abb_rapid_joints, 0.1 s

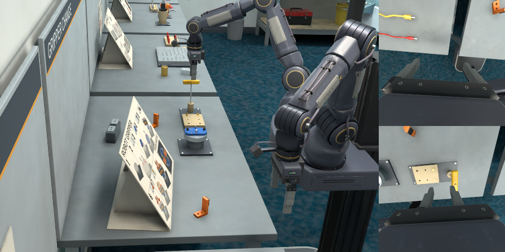R joints 26 23 0 84 -20 66 -19, 446 -456 200, 0 0 -100, 0 -100 0, 40. L joints 14 9 -31 99 -11 60 -40, 321 501 207, 0 0 -100, 0 -100 0, 110. Torso joints 579. Base. Camera 714 1537 921, -12 -89 -43, -99 11 5
T_ROB_R: MoveAbsJ [26.4,22.7,0.0,83.8,-19.6,65.8,-19.4], vmax, fine, tool0;
T_ROB_R: g_MoveTo 40.3;
T_ROB_L: MoveAbsJ [14.4,9.3,-30.8,98.6,-11.0,59.7,-39.9], vmax, fine, tool0;
T_ROB_L: g_MoveTo 110.0;
Set_torso [578.6];
Set_base [0.0,0.0,0.0];

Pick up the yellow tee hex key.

T_ROB_R: MoveAbsJ [29.6,24.9,-0.7,78.8,-18.5,67.2,-24.2], vmax, fine, tool0;
Set_base [-0.1,0.0,0.0];
